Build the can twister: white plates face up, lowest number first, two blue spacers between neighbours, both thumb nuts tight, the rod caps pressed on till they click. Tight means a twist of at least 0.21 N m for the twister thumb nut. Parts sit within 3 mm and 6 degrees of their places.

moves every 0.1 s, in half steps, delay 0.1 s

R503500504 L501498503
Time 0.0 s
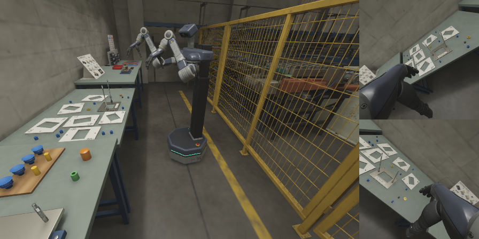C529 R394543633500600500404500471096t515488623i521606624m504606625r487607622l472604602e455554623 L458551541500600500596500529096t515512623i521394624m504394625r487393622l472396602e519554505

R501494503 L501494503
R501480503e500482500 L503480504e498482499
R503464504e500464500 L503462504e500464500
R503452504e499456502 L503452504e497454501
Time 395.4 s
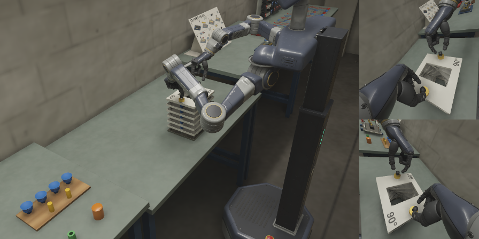C533 R523684631503597474401500488012t515527624i515567626m506543573r490541565l478539559e603636705 L500684595525596508529500404014t515473624i515433625m506457573r490460566l479461559e530663505

Rt500504500i501494499 L504498499t500495500i500503500
R504496501i501493499 L504496499499500503500i500504500
R504496501499500498500t499504500i500494500 Lt500495500
Rt500504500i500496500 Lt500495500i500504500
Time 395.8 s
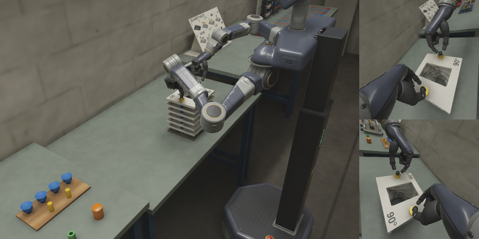C533 R523684631503597474401500488007t516531624i516561625m506544574r490540566l478539559e603636705 L500684595524597507529500404009t515469624i515436625m506456574r490460566l479461560e531663505

R502500499t500504500i500496500 Lt500496500i500504500
Rt500504500i501495500 L504500499t500496500i500504500
Rt500504500i501495500 Lt500495500i501504500
R503500501t500504500i501495500 L504500501t500495500i501504500
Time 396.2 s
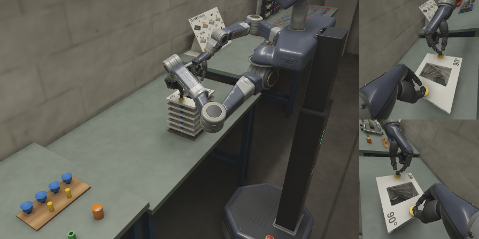C533 R523684631504597474401501488001t515535624i516557626m506544574r490540566l478539559e602636705 L500684595524597507529500404002t515465625i516440625m506456574r490460566l479461560e531663505

R503502501t499504500i500495500 L503502501t500495500i501504500
Rt500504500 L503502501t500495500i500504500
R503502501t500504500 L503502501i500504500
R504504501t501504499i501495499 L503504501i500505500
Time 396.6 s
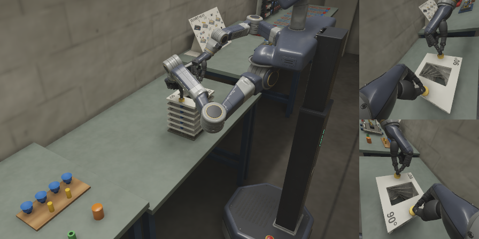C533 R523684631504597474401501488000t515539625i517551626m506544574r490540566l478539559e602637705 L500684595524597507529500404000t515459625i516444625m506456574r490460566l479461560e531663505

R504508499t501506498i501495498m500500498r500500498l501501498 L504508501t500495498i500504498
R504512499t501509497i502491497m500500497 L504510499t501483493i503516493m500500498r500500498l500500498
R503514501500500500500r500500498e500500500 L502514499t503471486i505528485m500500497r500500497l501500497
R504516501l500500499 L502516499t505463480i508536479m500500497r500500497
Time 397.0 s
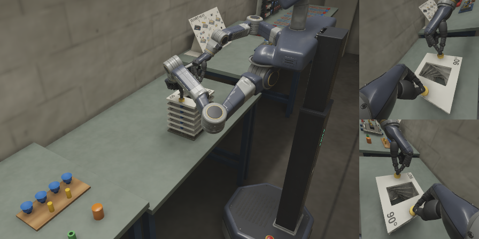C533 R523685631503597474401500488000t515540624i517551626m506544572r490540564l479540558e602637705 L500685595524597508529500404000t515457624i516446626m506456573r490460565l478461558e531664505

R504518501 L503518501m500500497r500500497l501499497
Lm500500497r500500497
Lm500500497r500500497l500500498
R504510499 L503512501m500500497r500500497l500500498
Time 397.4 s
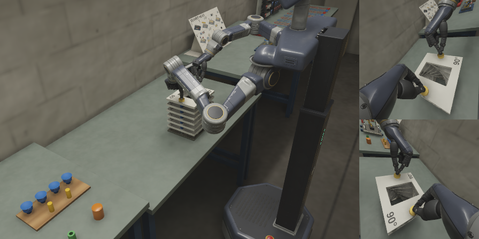C533 R523685631502596474401499488000t515540624i518550625m506544571r490540563l478540557e603637705 L500685595524597508529501404000t515457625i516446626m506456569r490460561l479460555e531665505

R504504499 L503504501e497490499
R504498499 L503498501m500500497r500499497l500499498e497490499
R504492499 L502492499
R504492499i500491497 L504494499t504469484i506529484m500500497
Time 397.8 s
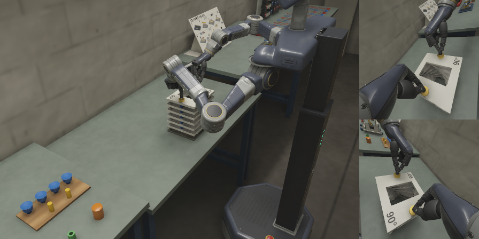C533 R523685631504596474401500488000t515540625i518550625m506544571r490540563l478540557e603636705 L500685595524597507529500404000t515456624i517448625m506456566r490459558l479460552e531663504

Rt500507498i500495498 Lt505470484m500499498r499498499l500499499
Rt501509497i501493497 Lt505469484i506530483
Rt501512496i502489496m500500499r500500499 Lt505469483i506531482
hold
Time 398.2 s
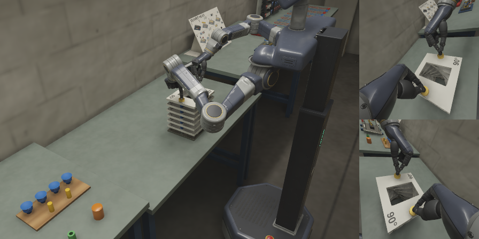C533 R523684631504597474401500488000t515540624i517551625m506544571r490540563l478540557e603636705 L500684595524597507529500404000t513455624i517448625m506455563r490457556l478458551e531663504

Rt501506498i501495498m500499500r501500500 Lt505479490i504521489m500500502r500500502l500500501
Rt501495499i499507500m500500502r500500502l501500501 Lt503501498i500502497m500502507r500501504l501501503
Rt501487500i498518501m500500504l500500502 Lt502517500i499487500m500501506r500501506l501502504
Ri498516500r500500502 Lt501517500i499485501r500501504l501502506
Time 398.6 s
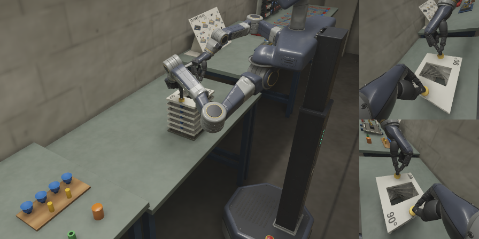C533 R523684631504597474401500488000t515538624i517553626m506543572r490540564l479539557e603636705 L500684595524597507529500404000t515458624i517447624m506456568r490458559l478459553e531663504

Rr500500502l500500502 Lt500514501m500500502
Lm500500502r500500502l500501504
Li499498500m500500502r500500502l500500502
Rt500499500 Lm500500502r500500502
R504506501 L503506501m500500502
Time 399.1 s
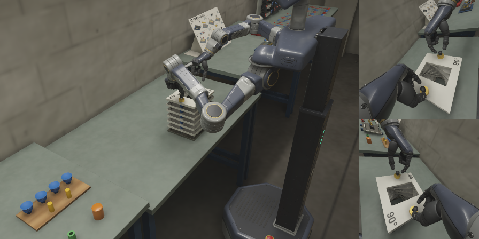C533 R523684631504597474401500488012t515527624i515567626m506544574r490540566l478539560e603636705 L500684595524597507529500404015t515474624i515432626m506456571r490459564l478461560e531663504

R504514501 L503514501t500499500m500500502r500501501
R503518501 L504516501
R502516499 L504514501r500501501
L503508501
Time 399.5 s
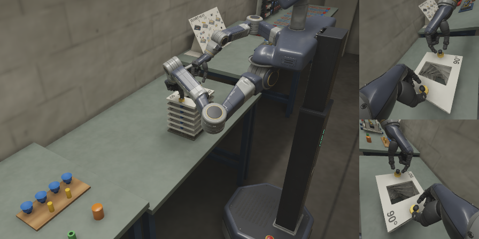C533 R523686631504597474401501488013t515527624i515567626m506544574r490540566l478539560e603637705 L500686595524597507529500404015t515474624i515432626m507456573r490459565l478461560e531664504

L502502499
hold
hold
Rt500504500i500495500 Lt500496500i500504500
R503500501t500505500i500494500 Li500505500
